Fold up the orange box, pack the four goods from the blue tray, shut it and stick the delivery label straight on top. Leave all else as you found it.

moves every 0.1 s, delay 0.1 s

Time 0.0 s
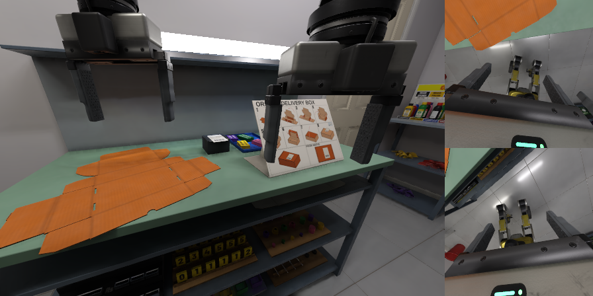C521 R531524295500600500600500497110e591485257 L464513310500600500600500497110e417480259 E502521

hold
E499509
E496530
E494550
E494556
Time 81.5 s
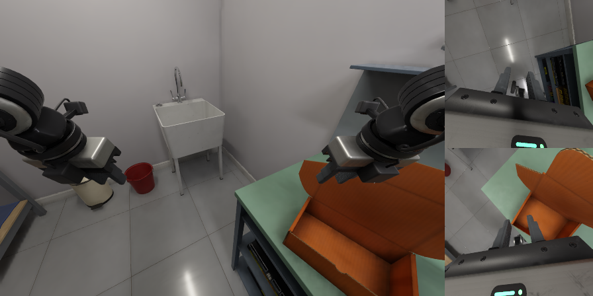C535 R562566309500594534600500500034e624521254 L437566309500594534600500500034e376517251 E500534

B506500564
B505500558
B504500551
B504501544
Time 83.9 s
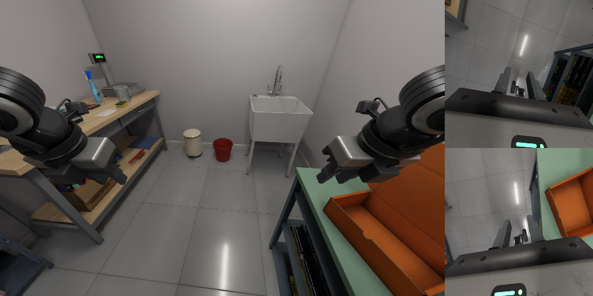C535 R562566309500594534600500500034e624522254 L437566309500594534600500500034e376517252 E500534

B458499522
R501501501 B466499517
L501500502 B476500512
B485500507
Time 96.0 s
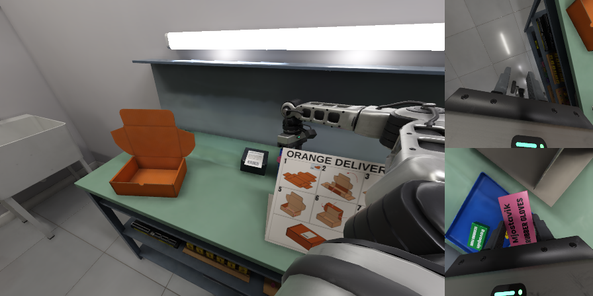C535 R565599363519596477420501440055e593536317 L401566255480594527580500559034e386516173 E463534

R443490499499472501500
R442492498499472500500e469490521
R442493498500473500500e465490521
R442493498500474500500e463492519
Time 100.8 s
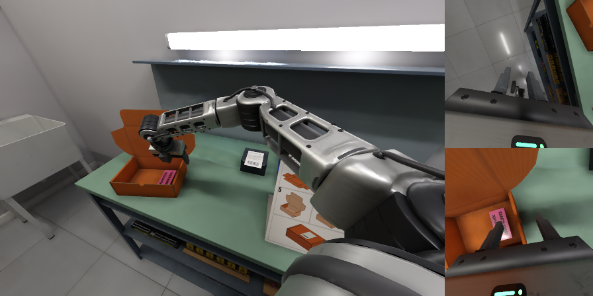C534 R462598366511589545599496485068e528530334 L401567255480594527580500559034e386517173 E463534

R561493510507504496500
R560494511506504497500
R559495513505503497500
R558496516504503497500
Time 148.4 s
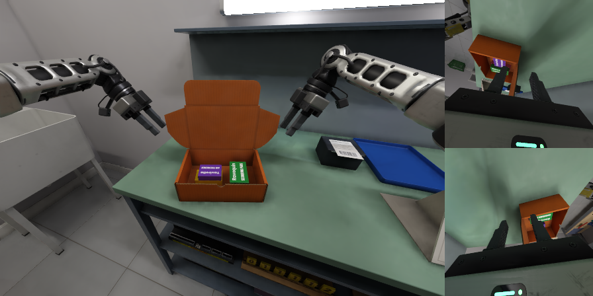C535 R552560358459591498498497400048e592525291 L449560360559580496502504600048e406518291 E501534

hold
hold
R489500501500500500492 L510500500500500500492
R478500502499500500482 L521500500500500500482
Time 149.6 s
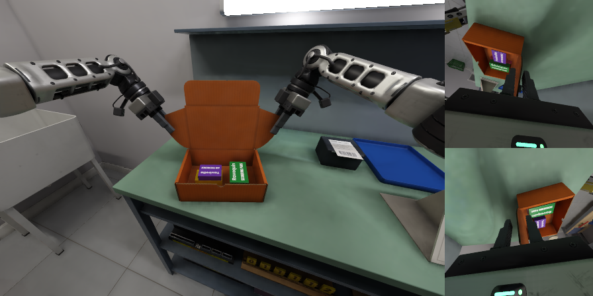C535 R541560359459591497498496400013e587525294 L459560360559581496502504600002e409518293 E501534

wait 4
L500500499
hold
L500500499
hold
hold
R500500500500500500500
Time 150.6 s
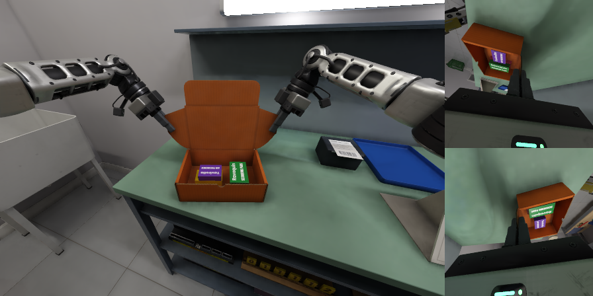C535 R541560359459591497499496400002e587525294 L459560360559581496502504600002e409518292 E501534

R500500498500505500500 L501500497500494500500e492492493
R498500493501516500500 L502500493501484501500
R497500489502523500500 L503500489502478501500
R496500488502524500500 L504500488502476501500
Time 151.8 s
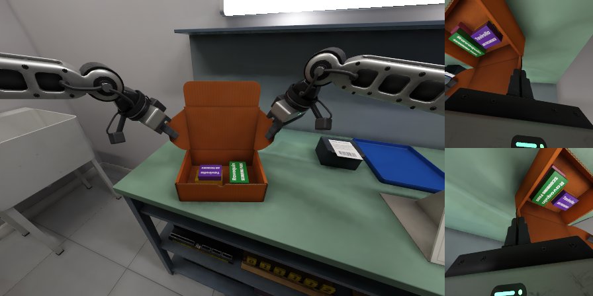C535 R535561348477591534417500444002e602519283 L464560349535580549419500558002e394503273 E501534

R490501495501524500500 L510501495501476500500e511494508
R489501495502524500500 L510501495501476499500e514496512
R489502495503524501500 L510502495502476499500e519493513
R489502494504524501500 L510503495504476499500e525488513
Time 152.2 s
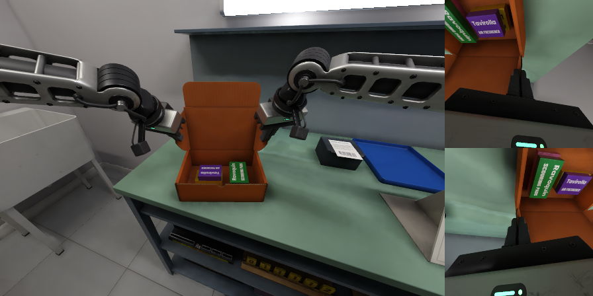C535 R531561346491590544402501478002e598515285 L468560347515578561403499524002e400500277 E501534

R491505493508521501500 L509506493508479499500
R493509491514516502500 L507509491514483498500
R495512490519511501500 L504512489518489498500
R498514490521505500500 L501514489520496499500
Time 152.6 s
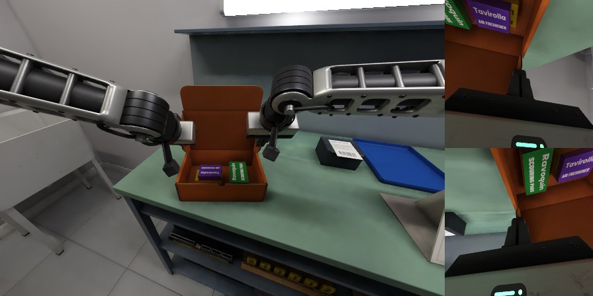C534 R528564342502578563400499504002e595513286 L471564343499563578400501499002e409498283 E501534

R500515491521501499500 L500514490520500500500e511514516
R501515492519499499500 L500514492519500500500e514517519
R501511494514499499500 L501511494514501500500e511516515
R500505497506500499500 L501505497506501500500
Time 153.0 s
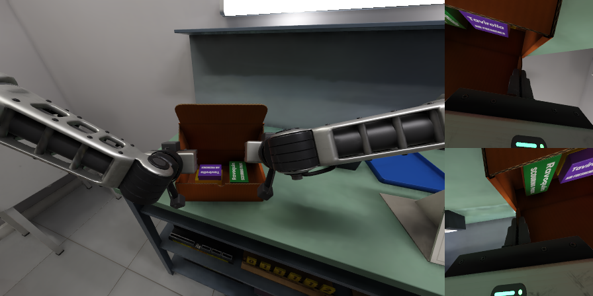C535 R528570338502556583400499503002e596518287 L471569339500538593400501500002e414505290 E501534

hold
hold
hold
hold
R500501500500500500516
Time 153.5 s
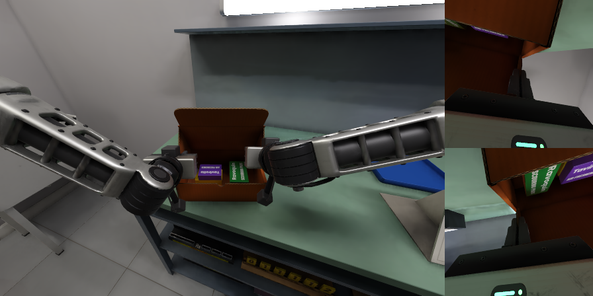C535 R528570338502556583400499503002e596518287 L471569339500537593400501500002e414505290 E501534

hold
hold
hold
R500502495498500500500 L500501500
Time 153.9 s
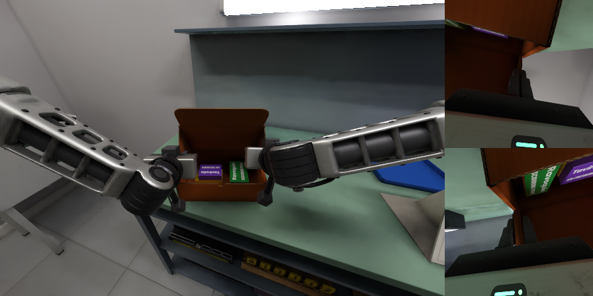C535 R528570338502556583400499503018e596518287 L471569339500537593400501500002e414505290 E501534

R500505485494499500500
R500508477491499500500
R500508475491500500500e502495498
R502506481493500500500
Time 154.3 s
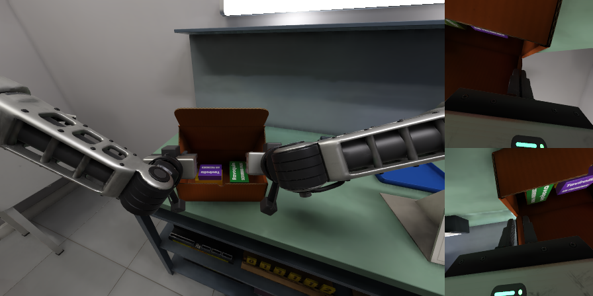C535 R528573329501565576400499502018e597518287 L471569339500537593400501500002e414505290 E501534

R506502491
R516493500496494497500
R530480505492484492500
R532471509489476489510
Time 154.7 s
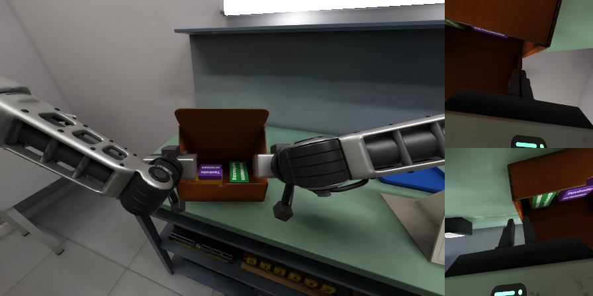C535 R533571327498570572400503495018e601517283 L471569339500537593400501500002e414505290 E501534

R522467512488472488500
R511466516488471488520
R505465518487470487500
R503466518486469486511
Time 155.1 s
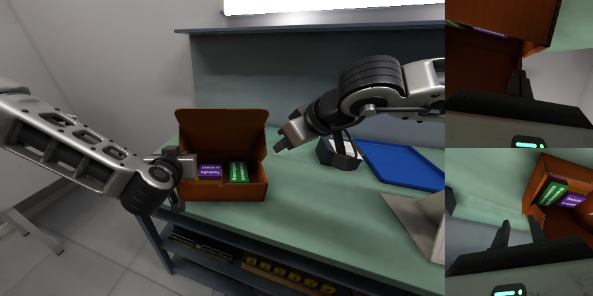C534 R542556333486583554412515454038e613512268 L471569339500537593400501500002e414505290 E501534

R501466517487469486500
R498467517487469487509e469481522
R492468517487469487500
R482471516487470487505
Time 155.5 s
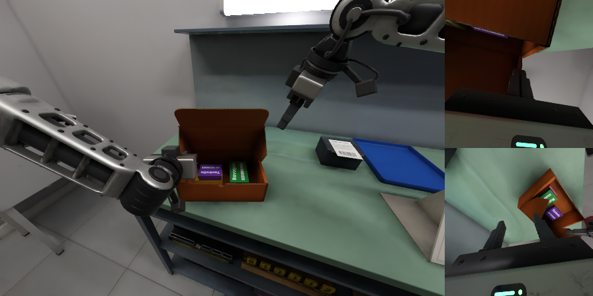C535 R541540342485596525452515414058e599503278 L471569339500537593400500500002e414505290 E501534

R468477514488472487500
R457483512490475489500
R452488508491479491500
R452493504493484493500
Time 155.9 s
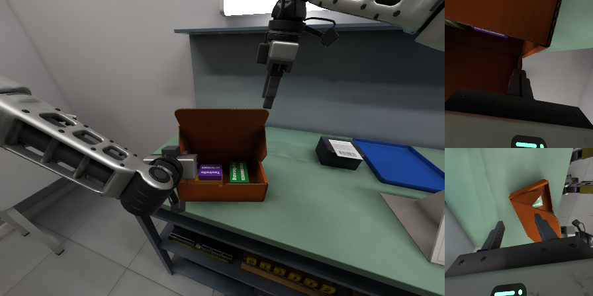C535 R524531346496600504490503401063e568499290 L471569339500537593400500500002e414505290 E501534

R454498499497491495500
R457502495499496497500
R458504493
R466505494
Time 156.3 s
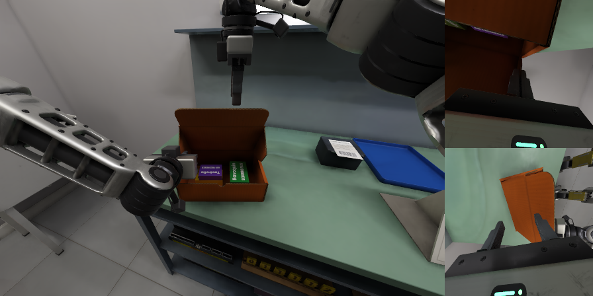C535 R504532345501600500500500400063e546501292 L471569339500537593400500500002e414505290 E501534

R483503497
hold
hold
hold
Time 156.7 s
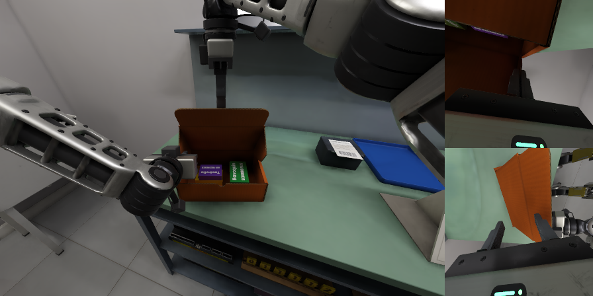C535 R500532344501600500499500400063e543501292 L471569339500537593400501500002e414505290 E501534

R500506491
R501513482
R502517481
R501521484
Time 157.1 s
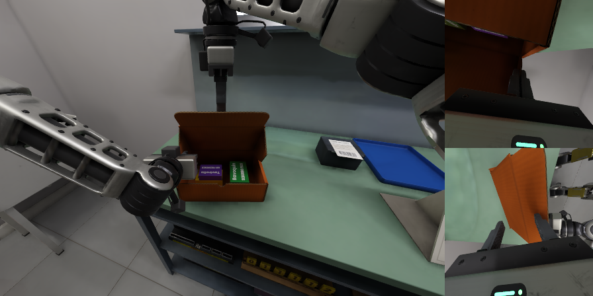C535 R500537338500600501499501400063e553500292 L471569339501536593400500500002e414505290 E501534

R500525488e517503502
R500528493
R501529501
R501529507500499500481
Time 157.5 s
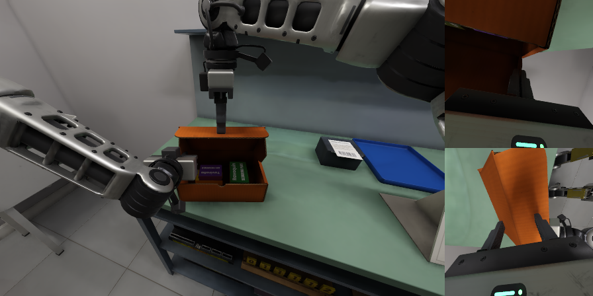C534 R500546334500600500499500400063e557502293 L471569339500536593400500500002e414505291 E501534

R501524510502500500500
R500518510504500500500
R500514506
hold
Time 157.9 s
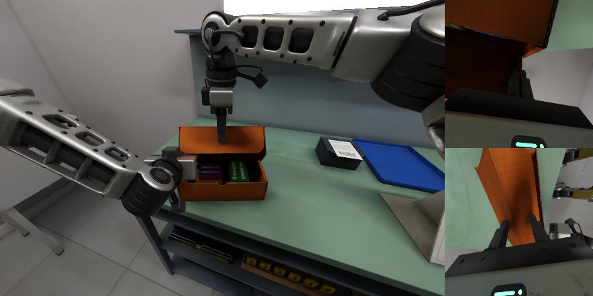C534 R500553337500600503500503400045e559506295 L471570339500537593400500500002e414505291 E501534

hold
hold
hold
hold
R501505501 L500499500499500499516
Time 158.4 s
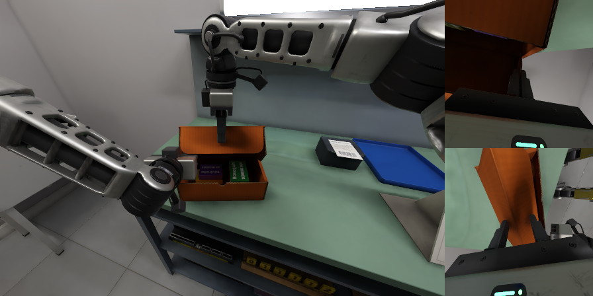C534 R500553337500600503500503400045e559506295 L471569339500537593400500500002e414505291 E501534

hold
hold
hold
L501504494498500500500
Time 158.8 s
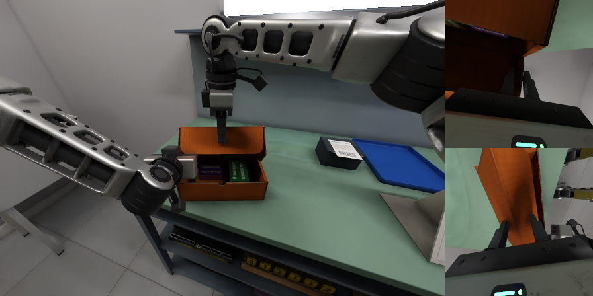C534 R500554337500600503500503400045e559506295 L471569339500537593400501500018e414505290 E501534

L501507483494499500500
L501509476491499500500
L502509474491499500500e503497500
L499507480493499500500e503496499
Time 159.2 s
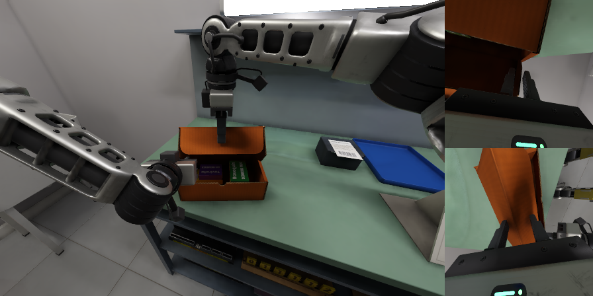C534 R500554337500600503500503400045e559506295 L471571332499544590400501499018e414505290 E501534

L495502491
L483497499493502501500
L467493502482507504500
R501507499504500499500 L463491500478513508500e437494440
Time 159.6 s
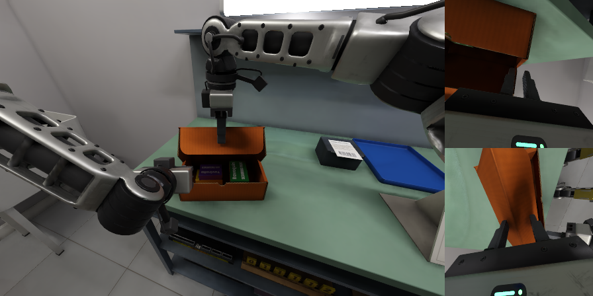C535 R500554337499600503500503400045e559506295 L466572327499556583400498500018e402501280 E501534

R501513495512500499500 L472491497483519510500e448511449
R501517491517499500500 L482494496489522513500e462523466
R501519490518499500500 L487497496493523514500e474525479
R501520490518499500500 L491500497496523514503e482522486
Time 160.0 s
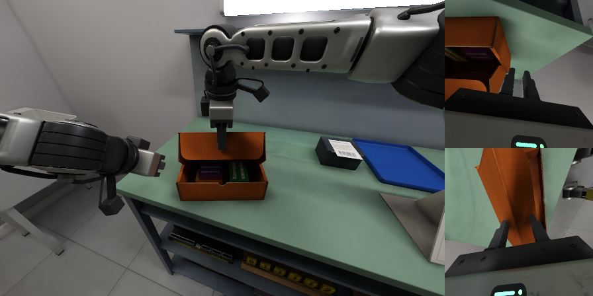C534 R500558334500598521501521402045e567502293 L455568326509574566406485530018e384509263 E501534

R501520491519500500500 L493500497498522514500e487519490
R501520492518501500500 L494500496499522514500e489519491
R501519494516500500500 L494500495499522513500e492517492
R500518495515500500500 L494500495499521513500
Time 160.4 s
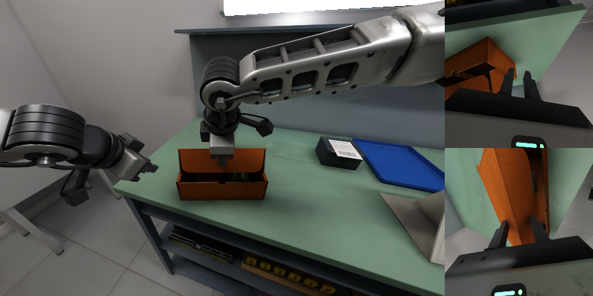C534 R500565330499589545501545411045e569500291 L452568324515578560422471556021e380515260 E501534

R500516495514500500500 L496500496500522513500
R500513494505500500517 L496500496501522513503
R501507492490500499500 L496501495501522513500
R500502490479500499518 L496501495500522513500
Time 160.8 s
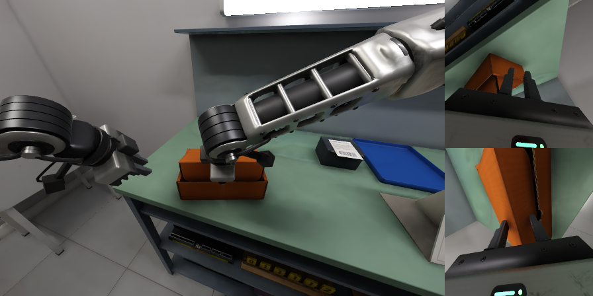C535 R500572326499582557501557418062e567500291 L450568321518582554456457579024e377519256 E501534

R499499490476500500500 L496500495500522513500
R500499490477500500509 L496500495500522512500
R500499491477500500500 L497500495501522512500
R500501492478500500500 L497501495501522512503e500496497
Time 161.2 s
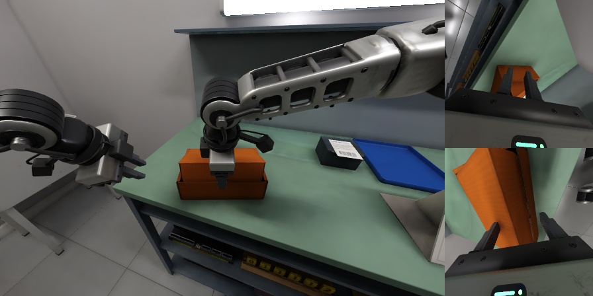C535 R500572322500596526501526404084e569504293 L448568319520586548493452588024e376520254 E501534

R500506493480499500500 L496501495501522513500e500496498
R500510494482499500500 L496500495501521513500
R500513496485500499500 L496501494500521512500
R500515497490500499500 L496501495500522512500
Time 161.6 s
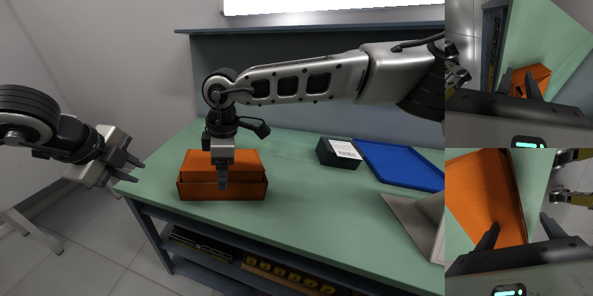C535 R500574320500600498502498400084e567511296 L446569317518588543531453583027e376519254 E501534

R500514498 L496501495500522512500
R500511499499500500500 L496500495501522513503
L496500495501522513500
L496500495501522512500
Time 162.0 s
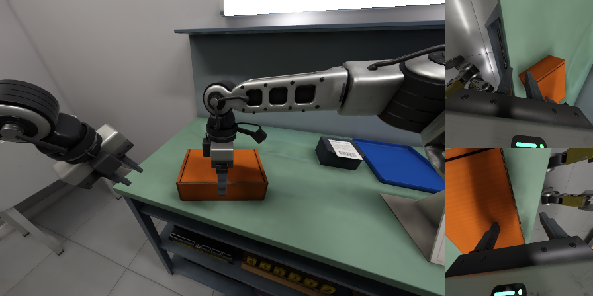C535 R500578319500600492501492400084e566514297 L445569315515591539560461569029e376519254 E501534

L495500496501522512500e502495500
R500501500499500500500 L495501495500521512500
L496500495500521512500
L496500496501522513500
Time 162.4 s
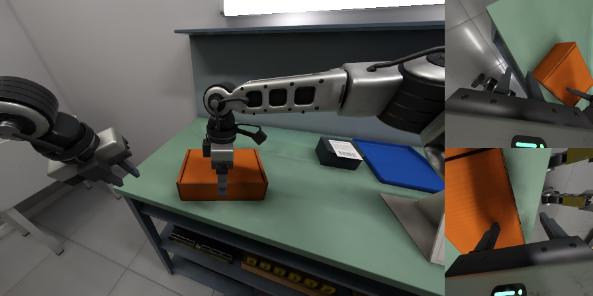C534 R500579319500600492501492400084e566514298 L443569312510593535588476541030e377517254 E501534

L495500496501522513503
L495500496500522512500
L495500496500522512500
L497500497501516510500
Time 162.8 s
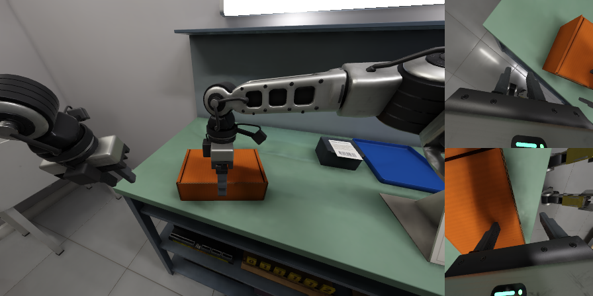C535 R500579319500600492501492400084e566514298 L440569311503594534599493508033e377517254 E501534

L499500498500507504500
L500500499500502501500
hold
hold
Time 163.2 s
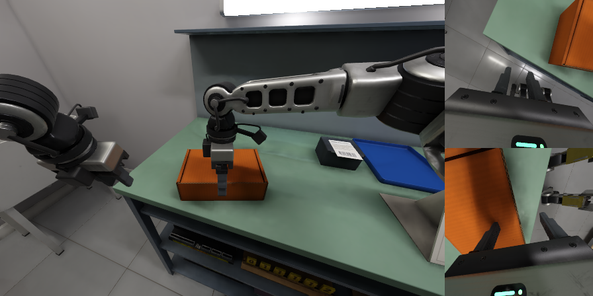C535 R500579319500600492501492400084e566514298 L440569310501594534600500497033e377517255 E501534

R505486499500497499500
R512472497501492499492
R525475495504484498500e521483489 L500500500
R538488493506476497491e531488487 Le501497499
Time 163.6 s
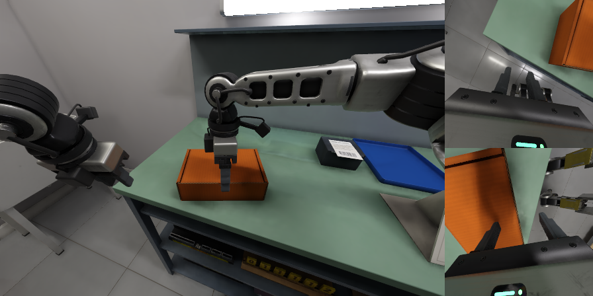C535 R504571318502600493510493401076e571509295 L440569310501594534600500497033e377517255 E501534

R546495492507470496500e539494485
R548498491507468495492e542498483
R548499491507468495500e542501480
R548500492507468495491e545504475
